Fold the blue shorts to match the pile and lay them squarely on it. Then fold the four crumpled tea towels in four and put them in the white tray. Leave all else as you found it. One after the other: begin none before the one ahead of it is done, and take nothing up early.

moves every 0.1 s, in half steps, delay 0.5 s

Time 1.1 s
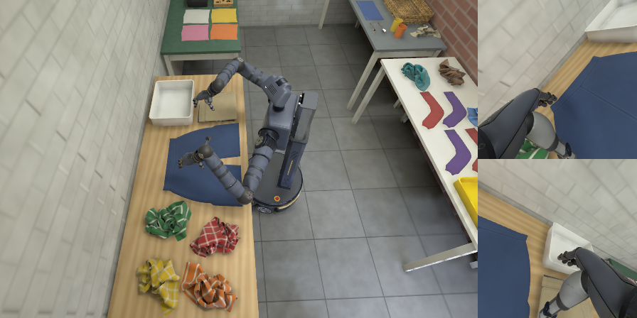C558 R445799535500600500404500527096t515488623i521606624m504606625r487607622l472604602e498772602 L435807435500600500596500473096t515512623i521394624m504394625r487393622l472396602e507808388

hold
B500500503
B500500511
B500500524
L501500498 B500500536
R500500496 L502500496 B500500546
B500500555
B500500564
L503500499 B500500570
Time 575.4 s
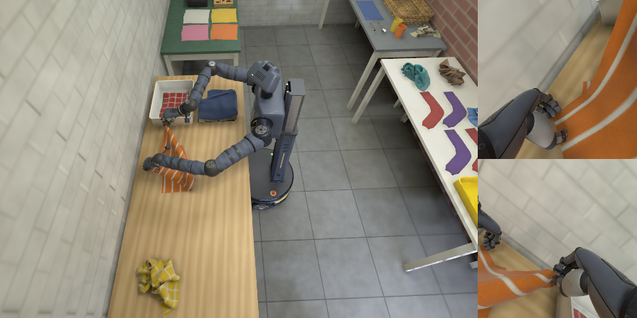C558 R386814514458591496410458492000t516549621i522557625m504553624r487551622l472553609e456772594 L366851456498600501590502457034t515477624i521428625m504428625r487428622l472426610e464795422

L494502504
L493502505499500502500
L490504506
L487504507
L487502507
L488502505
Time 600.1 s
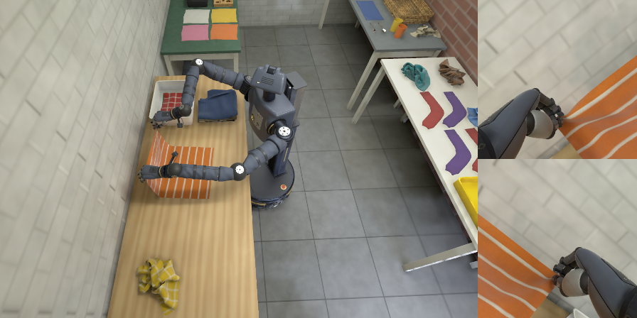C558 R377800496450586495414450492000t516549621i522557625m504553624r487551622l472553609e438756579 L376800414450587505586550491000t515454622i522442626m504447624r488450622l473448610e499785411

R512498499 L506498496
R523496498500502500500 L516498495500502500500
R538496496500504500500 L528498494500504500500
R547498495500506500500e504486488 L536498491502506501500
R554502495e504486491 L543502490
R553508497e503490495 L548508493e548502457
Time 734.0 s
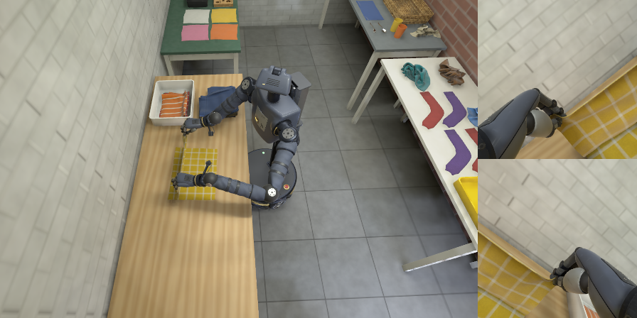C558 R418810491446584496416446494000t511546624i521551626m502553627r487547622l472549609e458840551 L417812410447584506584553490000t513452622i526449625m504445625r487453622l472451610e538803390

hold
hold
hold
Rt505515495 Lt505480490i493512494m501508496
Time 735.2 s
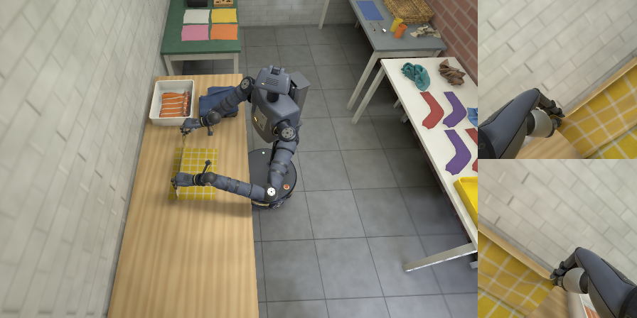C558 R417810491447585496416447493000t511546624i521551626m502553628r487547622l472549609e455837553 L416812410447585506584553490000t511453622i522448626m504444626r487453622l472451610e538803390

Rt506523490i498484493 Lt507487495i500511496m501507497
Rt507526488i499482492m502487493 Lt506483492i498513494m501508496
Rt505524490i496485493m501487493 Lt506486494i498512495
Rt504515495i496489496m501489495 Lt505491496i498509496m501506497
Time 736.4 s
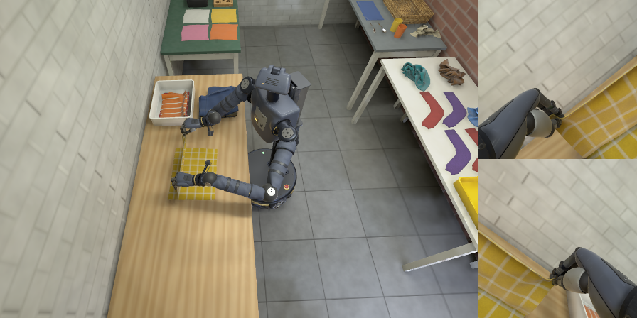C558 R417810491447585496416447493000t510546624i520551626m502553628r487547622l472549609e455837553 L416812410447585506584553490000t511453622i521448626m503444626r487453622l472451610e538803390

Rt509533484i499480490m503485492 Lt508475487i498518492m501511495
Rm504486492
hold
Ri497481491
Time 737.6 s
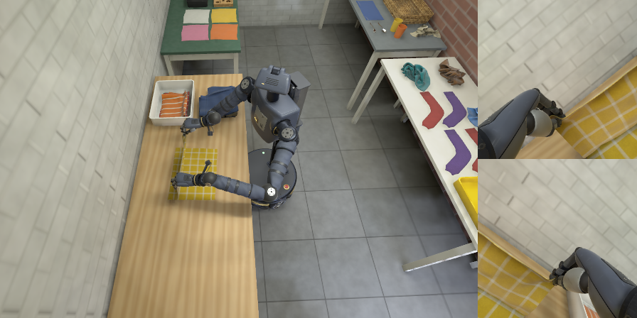C558 R417810491447585496416447493000t511546624i522550626m501552628r487547622l472549609e455837553 L416812410447585506584553490000t511453622i524449626m503445626r487453622l472451610e538803390

R500478500t506524490i497486494m502488494e500478500 L500478500t506483493i496513495m502509496e500480500
R502462501t505516494i498490496m502490495e499464502 L502462501t505487494i496511495m502508496e500464500
R501456503t506517494e500456500 L502454501t505490496i497509496m501507497e501456498
R501458503t507520492i500487494m503489494e499458502 L501456498t506486494i498512495m501508496e501456498
R500468500t506524491i497486494m502488494e501466503 L499468497t506483493i499514495m501509496e502466501
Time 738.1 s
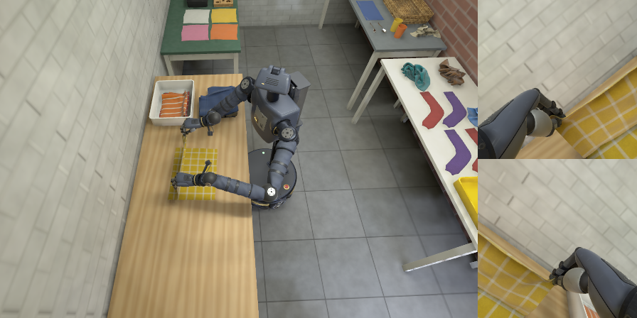C558 R417810491447585496416447493000t512546624i523549625m502553628r487547622l472549609e455837553 L416812410447585506584553490000t511453622i524449626m503445626r487453622l472451610e538802390

R500484500t507527488i497484493m502487493 L501486498t507479490i498516493m501510495e500482500
Rt507530486i499482491m502486492 L501498498t507476489i498517493m501511495
Rt509533484i500480491m503485492 Lt508473486i498519491m501511494
hold
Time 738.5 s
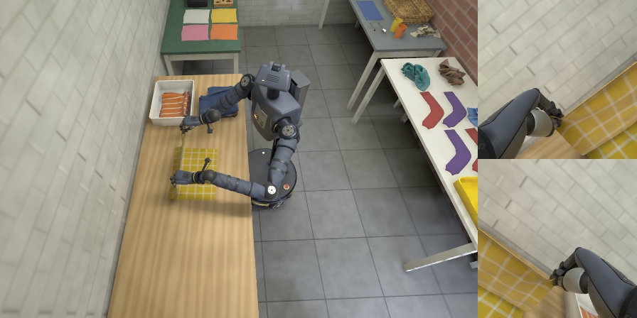C558 R417801491447585496416447494000t511546624i522550625m503553628r487547622l472549609e455828553 L416803410447585506584553490000t511453622i521448626m503445627r487453622l472451610e538794390

hold
hold
hold
hold
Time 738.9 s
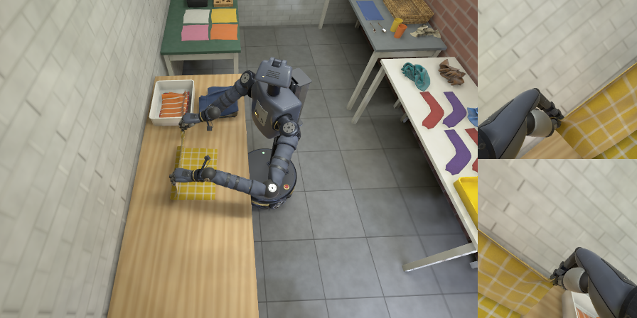C558 R417799491447585496416447493000t512546624i522549625m507554629r487547622l472549609e455826553 L416801410447585506584553490000t509453622i519448626m503445627r487453622l472451610e538792390

hold
hold
hold
hold
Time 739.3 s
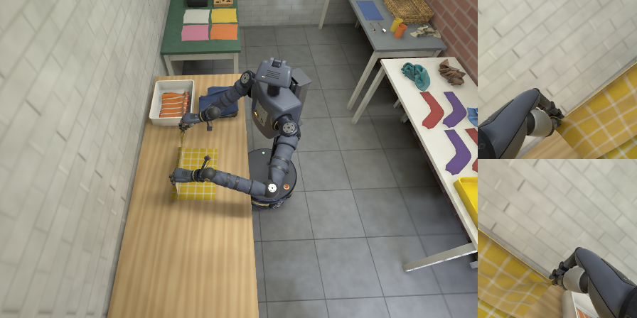C558 R417799491447585496416447493000t511546624i522548625m509555629r487547622l472549609e455826553 L416801410447585506584553490000t510452622i520448626m504444627r487453622l472451610e538792390

hold
hold
hold
hold
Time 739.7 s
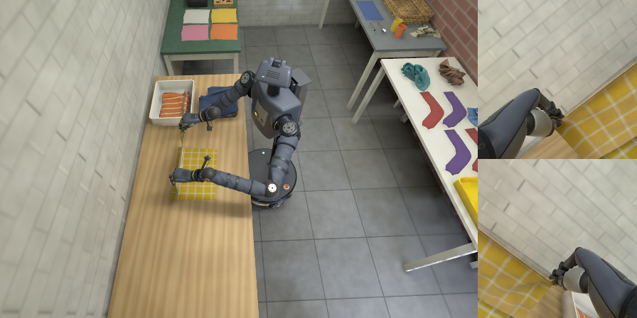C558 R417799491447585496416447493000t511546624i522548625m509555629r487547622l472549609e455826553 L416801410447585506584553490000t510452622i520448626m504444627r487453622l472451610e538792390

hold
Re495494506
Re477476520
Re462456532
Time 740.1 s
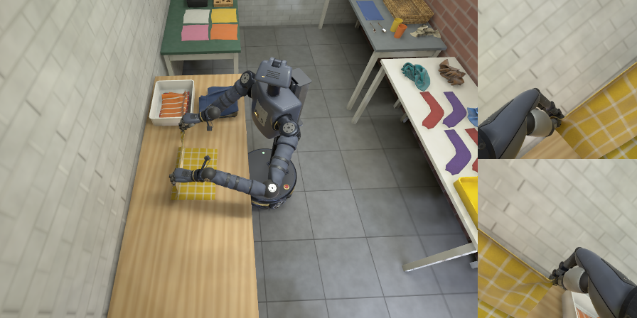C558 R417799491447585496416447493000t511546624i522548625m509555629r487547622l472549609e455826553 L416801410447585506584553490000t510452622i520448626m504444627r487453622l472451610e538792390

Re458448535
Re462446532
Re475460523
hold
hold
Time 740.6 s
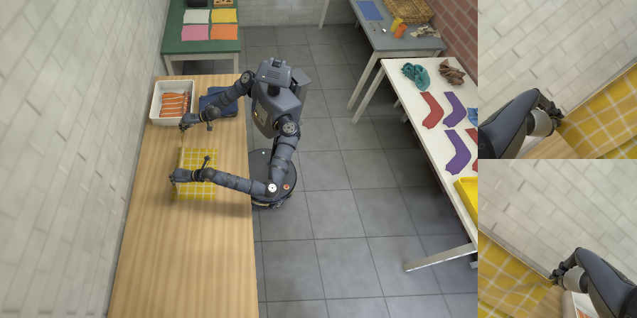C558 R417799491446584496416446493000t511546624i522548625m509555629r487547622l472549609e451821556 L416801410447585506584553490000t510452622i520448626m504444627r487453622l472451610e538792390

hold
hold
hold
hold
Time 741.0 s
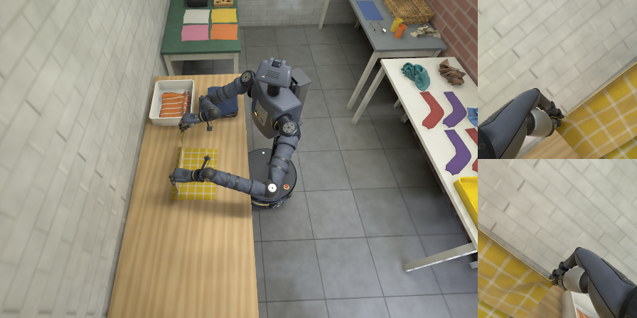C558 R417799491447584496416446493000t511546624i522548625m509555629r487547622l472549609e446814561 L416801410447585506584553490000t510452622i520448626m504444627r487453622l472451610e538791390

R499500502501492494500
R497500501503484490500
R496498500502480487500
R496498500502480487500
R498500499502488492500
R500500500
hold
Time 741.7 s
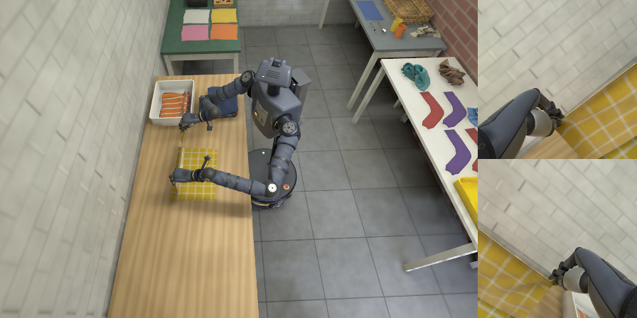C558 R417799491449586494415449490000t511546624i522548625m509555629r487547622l472549609e446814562 L416801410447585506584553490000t510452622i520448626m504444627r487453622l472451610e538792390

hold
hold
hold
R502500501500498500500e488478516
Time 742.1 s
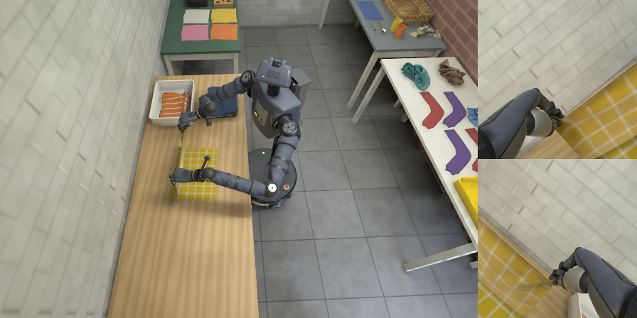C558 R417799490456589490413455480000t511546624i522548625m509555629r487547622l472549609e446814564 L416801410447585506584553490000t510452622i520448626m504444627r487453622l472451610e538791390

Re473448531
Re469428536
R499500502e472422533
Re476422535
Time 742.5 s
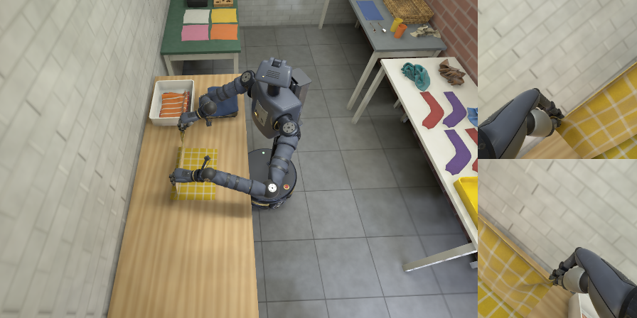C558 R417799490456589490413455480000t511546624i522548625m509555629r487547622l472549609e446814564 L416801410447585506584553490000t510452622i520448626m504444627r487453622l472451610e538791390

Re480420526
Re485420521
Re488420523
Re492418521
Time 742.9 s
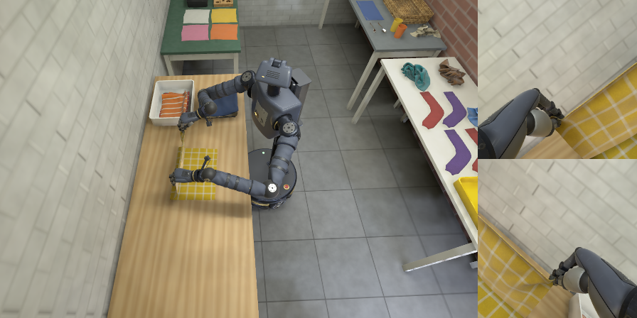C558 R417799490456589490413454479000t511546624i522548625m509555629r487547622l472549609e440801571 L416801410447585506584553490000t510452622i520448626m504444627r487453622l472451610e538792390

Re496418513
Re500420509 Le500502500
Re503420508
Re507418504
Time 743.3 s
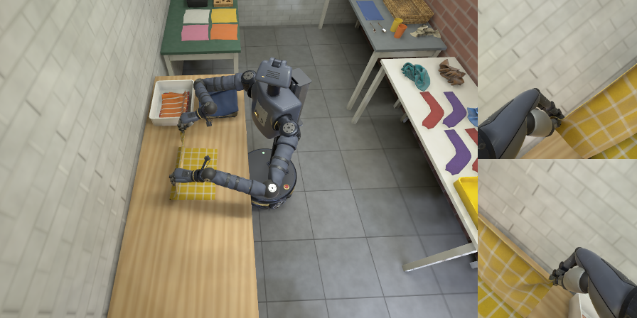C558 R417799490456589490413454479000t511546624i522548625m509555629r487547622l472549609e436784576 L416801410447585506584553490000t510452622i520448626m504444627r487453622l472451610e538791390

Re508432502
R501500503
hold
hold
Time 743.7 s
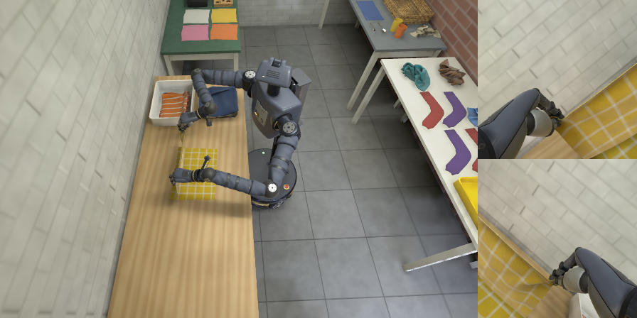C558 R417799490456589489414454479000t510546624i522548625m509555629r487547622l472549609e436767578 L416801410447585506584553490000t510452622i520448626m504444627r487453622l472451610e538792390

hold
hold
hold
hold
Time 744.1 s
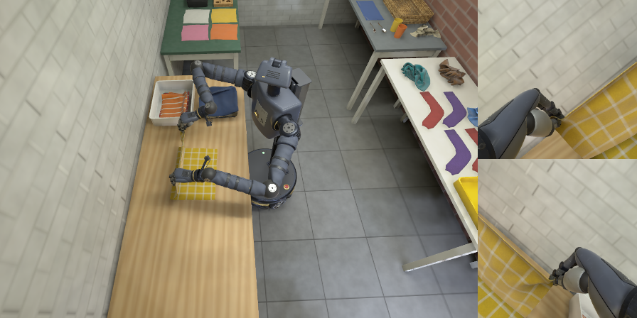C558 R417799490456589489413455479000t510546624i522548625m509555629r487547622l472549609e437759578 L416801410447585506584553490000t510452622i520448626m504444627r487453622l472451610e538792390

hold
R498500499 L499500497 B499500499
R495500497 L496500496 B497500498
R494500495 L493498492 B495500498
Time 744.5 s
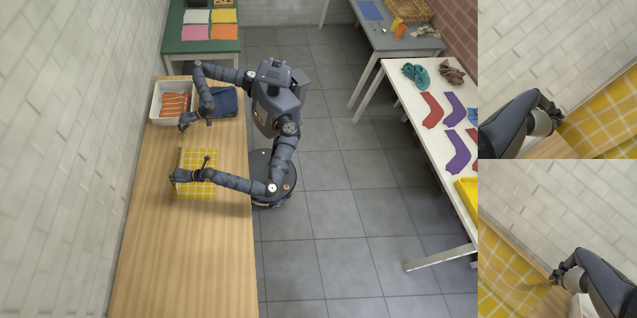C558 R417799490456589489413455479000t510546624i522548625m509555629r487547622l472549609e437759578 L416801410447585506584553490000t510452622i520448626m504444627r487453622l472451610e538792390

R490500493 L493498492 B494500497
R487498491 L490498488500498500500 B492500496
R484500488 L487500485 B491500495
R483500485500498500500 L487500485 B489500494
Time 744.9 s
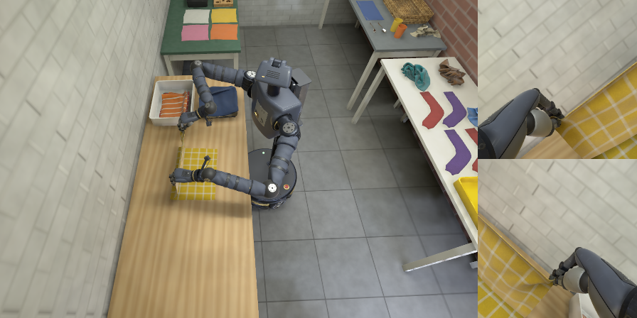C558 R416799490456589490413455479000t510546624i522548625m509555629r487547622l472549609e438759578 L416801410447585506584553490000t510452622i520448626m504444627r487453622l472451610e538792390

R482500482 L487498482499498502500 B488500494
R480498481500498500500 L485498477t508476488i499518492 B487500494
R478498478500498500500e498496486 L486498475500498500500t507483493i499514495m501509496 B486500493
R474500476500498500500e498494486 L484500474500496500500t507484494i499513495 B485500492
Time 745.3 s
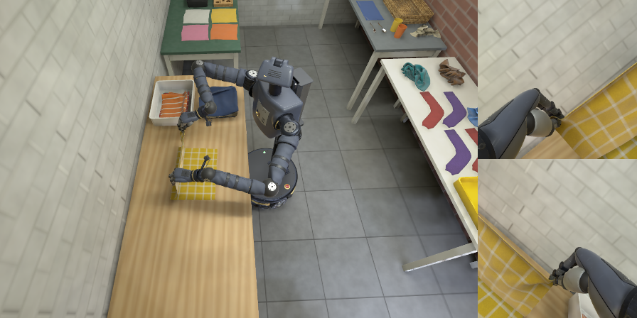C558 R416799491456589490413455480000t510546624i522548625m509555629r487547622l472549609e441759579 L415801411447585507584553489000t510452622i520448626m504444627r487453622l472451610e538791393

R474498476500498500500 L482498473t507481491i499515493 B485500492
R475498474500496500500 L483498471500498500500m501510495 B484500492
R474500471 L482500469500496500500 B483500492
R472500471 L482500469t508478490i500517493m501511495 B483500492
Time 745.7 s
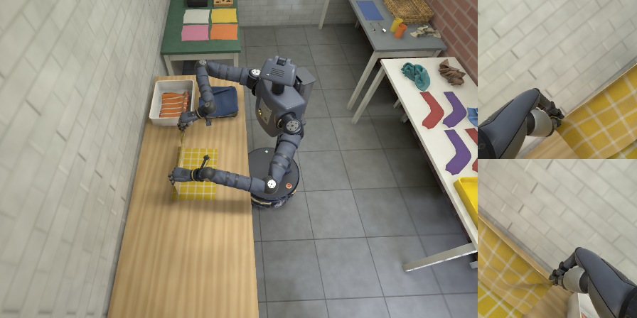C558 R416799491456589490413455480000t510546624i522548625m509555629r487547622l472549609e446759581 L415801411447585507584553489000t510452622i520448626m504444627r487453622l472451610e538791396

R474500471499498502500 L484498470499496502500t508476488i500519492m500512494 B484500491
R474500471499496502500 L484498470t508474487i500520492 B484500491
R471500472500496500500 L482500469500496500500t508476488i499519492 B484500492
R474498471500496500500e499496475 L485498468t508478490i499517493m502511495 B484500492
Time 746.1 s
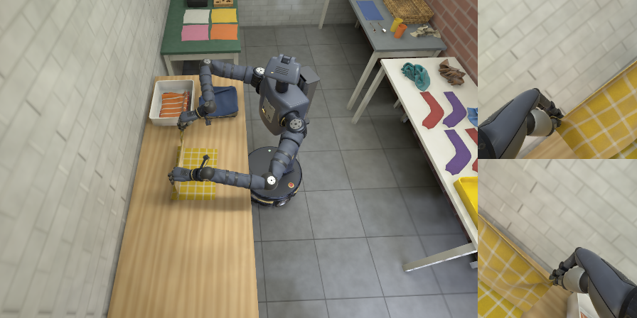C558 R416799492457590490413455480000t510546624i522548625m509555629r487547622l472549609e453760582 L414802412448585507584553489000t510452622i519447626m504444627r487453622l472451610e537790402

R477498471 L488498470500496500500t507486494i499513495m502508496 B485500492
R478498471500496500500 L487500471t506489496i498510496 B485500493
R479500474500496500500 L488500474500496500500m501508496 B486500494
R481500475 L490500475 B488500494
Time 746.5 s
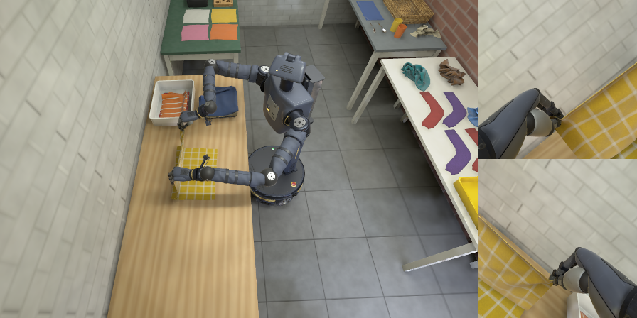C558 R416799492456589490413455481000t510546624i522548625m509555629r487547622l472549609e460761583 L414801412447585507584553488000t510453623i520448626m502444627r487453622l472451610e537789408

R484498479499498502500 L491498478 B490500494
R486500479 L490500479498498499500 B491500495
R486500484500498500500 L494500481 B492500496
R490500484 L497500483499496502500 B493500497
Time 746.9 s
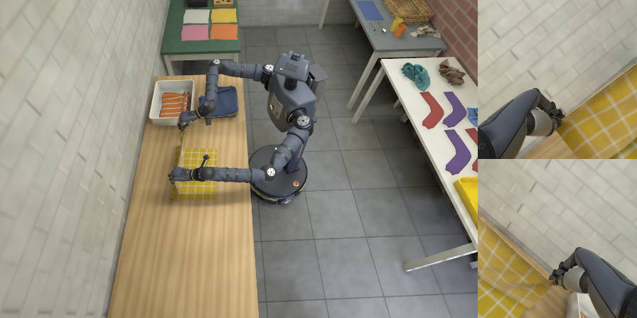C558 R417799492457590490413456480000t510546624i522548625m509555629r487547622l472549609e467761583 L415801412447585507584553489000t511453623i522448626m503444627r487453622l472451610e537788413

R494500486500498500500 L500500487 B495500498
R496500489 L502500487500498500500 B497500499
R499500493500498500500t508531485i497483492 L500500491
R500500496t507523491i498487495m496486493 L501500494
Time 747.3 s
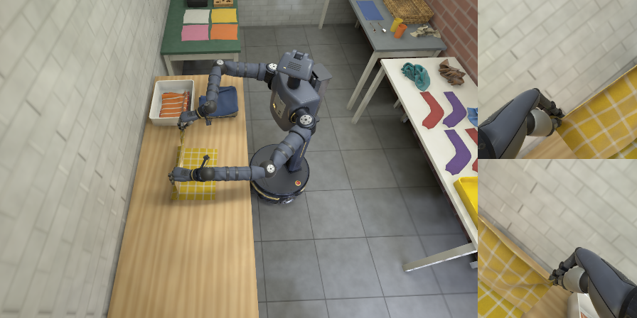C558 R416799492456589490413455480000t510546624i522548625m509555629r487547622l472549609e471761582 L415801412448585507584553488000t511453623i522448626m504444627r487453622l472451610e537787417

hold
R501498498t507521492i499489495m497487493
Rt510524491i501486495m501486493 L504500497t506485494i498513495m501509496
Rt510527489i500485493m502485492 Lt506482492i497514494m501510495
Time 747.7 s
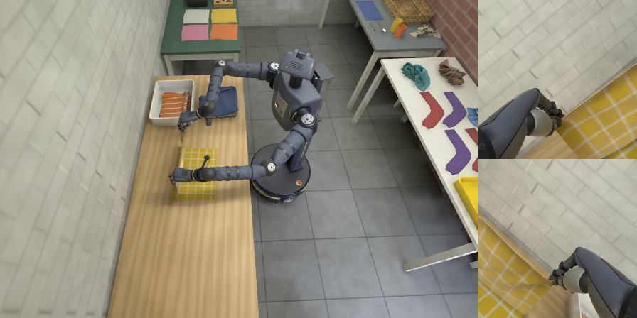C558 R417799491456589490413455480000t510546624i522548625m509555629r487547622l472549609e473762581 L416801410447585506584553490000t511453623i522448626m504444627r487453622l472451610e538787418

Rt510528488 Lt506481492i497515494
Rt508521492i498490496m500486493 Lt505488496i498511496m501508496
Rt508523491i498489495 Lt506486494i499513495m501509496
Rt508526489i497487494m499484492 Lt506482492i498515494m501510495
